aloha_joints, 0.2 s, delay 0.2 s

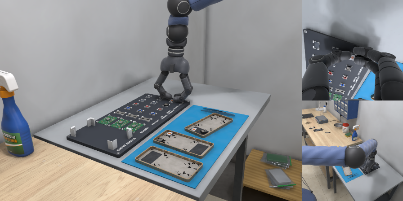R joints 105 35 -123 88 -62 10 -61, 875 -272 15, 7 4 -100, -91 -41 -7, 5, tips 0 -15 159, 15 11 159, -15 15 160. Torso joints 689. Base. Camera 231 508 407, 65 -67 -36, -73 -69 -4
[1.826, 0.616, -2.142, 1.544, -1.084, 0.181, -1.068, 0.03, 0.000, -0.015, 0.159, 0.015, 0.011, 0.159, -0.015, 0.015, 0.160, 0.689, 0.000, 0.000, 0.000]

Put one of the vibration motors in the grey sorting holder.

[1.832, 0.621, -2.138, 1.553, -1.091, 0.182, -1.057, 0.06, 0.000, -0.016, 0.159, 0.015, 0.012, 0.159, -0.015, 0.018, 0.161, 0.689, 0.000, 0.000, 0.000]
